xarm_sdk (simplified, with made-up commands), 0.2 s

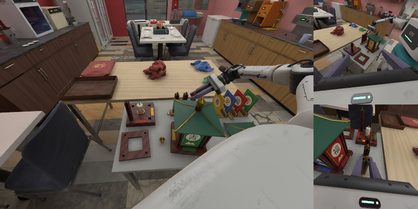R 459 -509 163, 38 69 -61, 88 -48 0, 23. L 415 236 436, 5 -90 -44, -94 -20 29, 128. Base. Head -32 45. Camera 139 -43 608, 60 -37 -71, -53 -85 0
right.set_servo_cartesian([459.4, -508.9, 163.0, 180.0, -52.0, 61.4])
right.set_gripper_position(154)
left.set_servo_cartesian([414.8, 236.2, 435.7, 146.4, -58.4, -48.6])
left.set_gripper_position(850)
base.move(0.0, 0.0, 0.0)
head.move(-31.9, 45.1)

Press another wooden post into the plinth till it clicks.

right.set_servo_cartesian([459.7, -510.3, 179.0, 179.9, -52.1, 61.5])
right.set_gripper_position(2)
left.set_servo_cartesian([414.7, 236.3, 435.7, 146.4, -58.4, -48.6])
base.move(0.1, 0.0, 0.0)
head.move(-31.7, 45.1)
